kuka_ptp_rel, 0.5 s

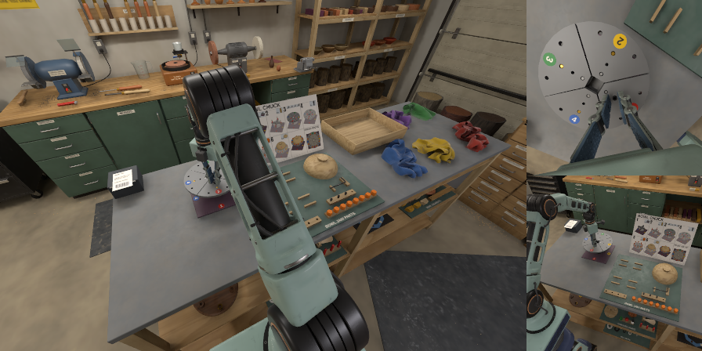R joints -6 46 -7 78 6 57 41, 623 17 134, 0 0 -100, -68 -73 0, 18. Torso joints 454. Base. Camera -5 99 716, 66 -31 -68, -43 -90 0

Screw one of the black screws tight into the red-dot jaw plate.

PTP_REL {A1 9.70, A2 0.18, A3 15.57, A4 0.07, A5 -13.34, A6 0.20, A7 -53.91}
